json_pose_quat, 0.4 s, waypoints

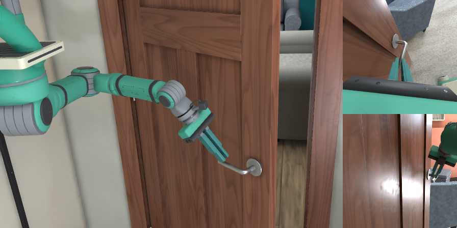R 387 -473 961, 5 -57 -82, -85 40 -33, 9. Camera -745 -678 1602, 88 29 -38, 28 -96 -8
{"arm": {"position": [0.387, -0.473, 0.961], "rotation": [0.125, 0.473, -0.828, 0.274], "gripper": 0.009}}

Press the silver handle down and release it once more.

{"arm": {"position": [0.388, -0.473, 0.952], "gripper": 0.010}}
